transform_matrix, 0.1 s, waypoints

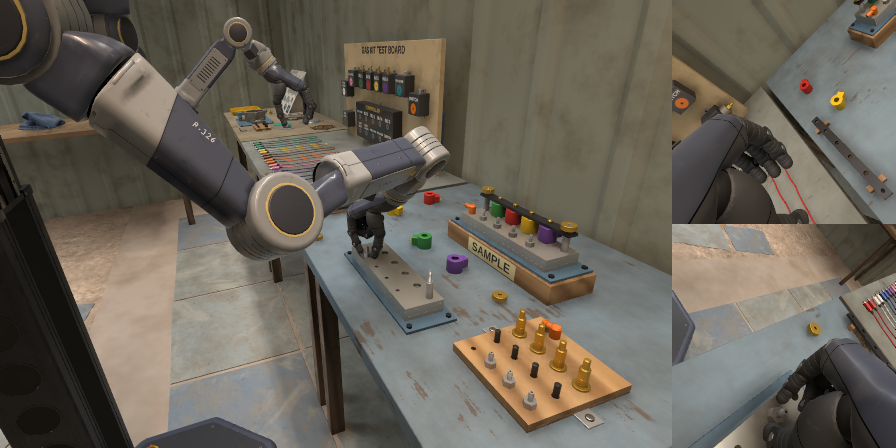R 475 -27 45, 1 0 -100, -45 90 0, 10, tips 15 29 125, 15 65 125, 6 43 74, -10 41 66, -21 39 59. L 439 346 251, 0 0 -100, -98 18 0, 39, tips 15 -20 124, 21 -75 125, 4 -74 125, -12 -75 122, -27 -77 109. Base. Camera 204 -688 425, 28 87 -41, 94 -33 -5
right matrix: -0.895 -0.445 0.007 0.475 -0.445 0.895 -0.002 -0.027 -0.005 -0.005 -1.000 0.045; gripper: 0.010; thumb: 0.015 0.029 0.125; index: 0.015 0.065 0.125; middle: 0.006 0.043 0.074; ring: -0.010 0.041 0.066; little: -0.021 0.039 0.059
left matrix: -0.179 -0.984 0.000 0.439 -0.984 0.179 0.003 0.346 -0.003 0.000 -1.000 0.251; gripper: 0.039; thumb: 0.015 -0.020 0.124; index: 0.021 -0.075 0.125; middle: 0.004 -0.074 0.125; ring: -0.012 -0.075 0.122; little: -0.027 -0.077 0.109
base: 0.000 0.000 0.000

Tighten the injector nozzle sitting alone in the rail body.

right matrix: -0.516 -0.856 0.007 0.476 -0.856 0.516 0.000 -0.026 -0.004 -0.006 -1.000 0.045; middle: 0.007 0.044 0.073; ring: -0.010 0.040 0.065; little: -0.021 0.039 0.060
left matrix: -0.168 -0.986 -0.003 0.438 -0.986 0.168 -0.003 0.347 0.003 0.002 -1.000 0.251; little: -0.027 -0.078 0.109
